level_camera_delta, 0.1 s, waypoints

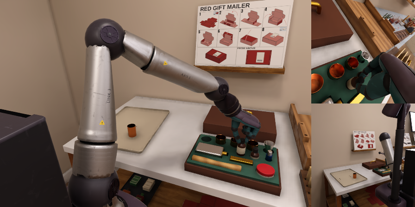R 284 419 615, 0 100 0, 100 0 6, 5, tips 15 32 124, 16 60 126, 7 45 63, -10 43 56, -22 42 51. Base. Camera 521, -3 39 92, 100 7 0

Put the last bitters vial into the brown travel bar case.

R500519500500501500495t501512497i502488496m500500500r500500500l501499501 B500500500
